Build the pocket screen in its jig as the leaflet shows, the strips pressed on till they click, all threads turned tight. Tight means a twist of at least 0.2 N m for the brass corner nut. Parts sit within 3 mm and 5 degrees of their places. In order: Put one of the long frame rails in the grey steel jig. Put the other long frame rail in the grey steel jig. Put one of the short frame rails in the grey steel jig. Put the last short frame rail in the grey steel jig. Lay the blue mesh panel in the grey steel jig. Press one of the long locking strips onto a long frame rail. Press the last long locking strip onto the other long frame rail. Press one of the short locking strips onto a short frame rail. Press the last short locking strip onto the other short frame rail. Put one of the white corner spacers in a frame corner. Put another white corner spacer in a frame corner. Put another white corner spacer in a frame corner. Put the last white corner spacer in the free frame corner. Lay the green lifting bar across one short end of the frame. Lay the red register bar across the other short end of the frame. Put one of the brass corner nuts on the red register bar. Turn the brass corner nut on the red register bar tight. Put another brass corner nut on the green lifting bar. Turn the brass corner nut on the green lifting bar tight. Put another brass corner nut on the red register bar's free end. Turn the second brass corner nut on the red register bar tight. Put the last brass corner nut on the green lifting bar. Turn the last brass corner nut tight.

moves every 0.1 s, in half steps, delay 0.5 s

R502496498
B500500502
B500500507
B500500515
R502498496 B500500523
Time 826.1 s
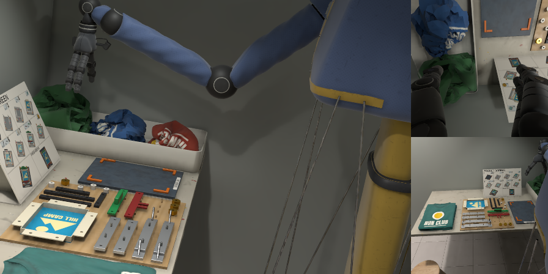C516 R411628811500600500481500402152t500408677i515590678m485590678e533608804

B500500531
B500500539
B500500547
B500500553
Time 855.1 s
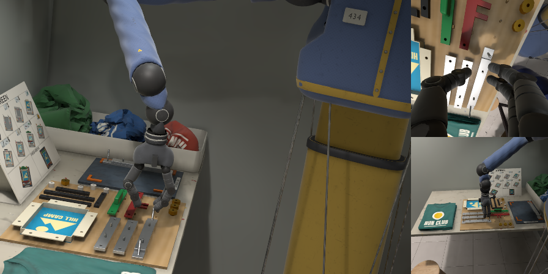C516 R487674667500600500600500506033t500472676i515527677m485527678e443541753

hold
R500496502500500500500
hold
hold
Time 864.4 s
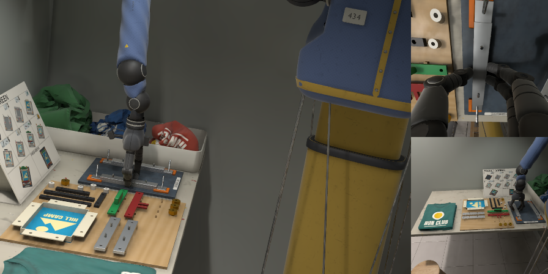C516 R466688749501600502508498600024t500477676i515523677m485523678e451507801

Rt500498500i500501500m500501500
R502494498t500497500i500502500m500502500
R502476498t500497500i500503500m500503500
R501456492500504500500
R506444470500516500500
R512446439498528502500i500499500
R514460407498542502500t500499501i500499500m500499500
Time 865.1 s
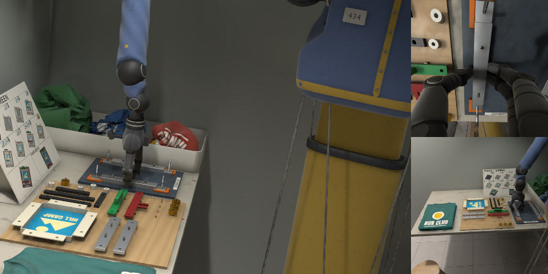C516 R466688749501600502508498600028t500475676i515526678m485526678e451506801

R514476383498552502500
R516488371500558500500t500499501
R515494367500560500500t500499500
R515498369500560500500
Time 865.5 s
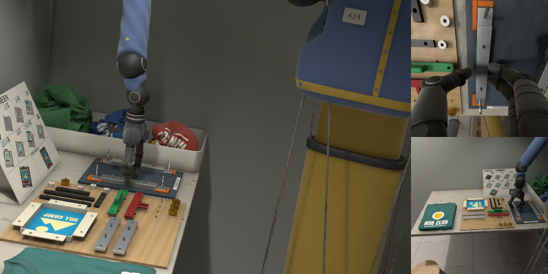C516 R467679744501600501515499599033t500473676i515528678m485528678e452502803

R517498369500560502500
R520496370500560502500e480570409
R520496370500558500500e482560403
R515496369500558500500
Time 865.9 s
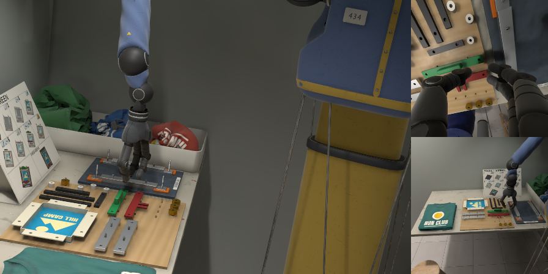C516 R469675720500600500551500586033t500472677i515527678m485527678e448514793

R518498371500560500500
R518498373500560502500
R516500379500556502500
R515506395500548502500
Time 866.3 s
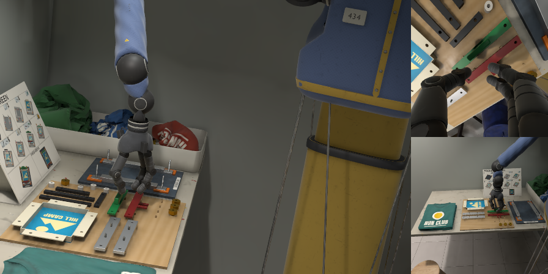C516 R472675693500600500582500557033t500471677i515527678m485527678e443528775

R513516417500538500500
R509524447500524500500
R506528476500512502500
R504518494
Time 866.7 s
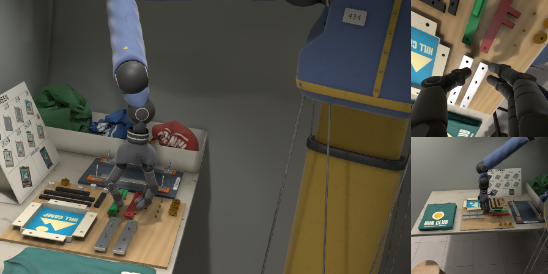C516 R475675666500600500598500518033t500471677i515527678m485527678e442540753

R504504500498502500500
R502496502
hold
R502498500
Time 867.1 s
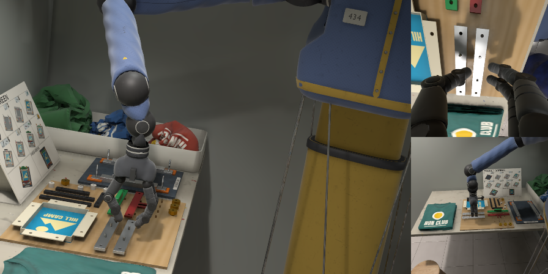C516 R477679650500600500600500494033t500471677i515527678m485527678e444547741

R502510500
R502520500
R502524502
R502518502500500502500
